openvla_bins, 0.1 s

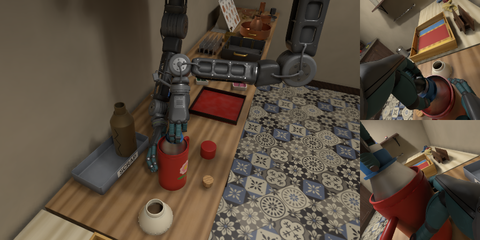R -33 144 927, 61 77 -17, -70 43 -57, 96, tips 15 -27 114, 21 121 115, 4 121 116, -13 122 112. L -16 47 837, -1 78 62, -1 -62 78, 44, tips 16 -15 124, 23 -75 125, 6 -74 125, -10 -43 56. Base. Camera 802, 3 -78 -63

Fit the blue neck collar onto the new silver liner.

128 128 128 128 128 128 255 128 128 128 128 128 128 128 128 128 128 128 128 128 128 128 128 126 126 77 128 133 129 128 126 128 128 126 129 128 128 128 128 128 128
